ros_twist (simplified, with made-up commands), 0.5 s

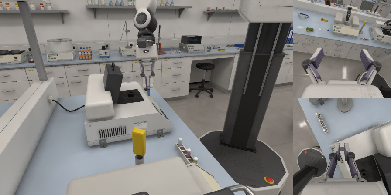R 553 -442 215, 36 19 -91, 30 -95 -7, 10. L 607 338 400, 57 -71 -40, -74 -66 12, 96. Camera 1080 -227 425, -84 -35 -42, -38 92 -1

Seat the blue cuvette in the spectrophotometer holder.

right_twist: {linear: {x: -0.069, y: -0.071, z: -0.003}, angular: {x: -0.10, y: -0.08, z: -0.68}}
right_gripper: {position: 0.007}
left_twist: {linear: {x: 0.000, y: 0.000, z: 0.000}, angular: {x: 0.00, y: 0.00, z: 0.00}}
left_gripper: {position: 0.096}
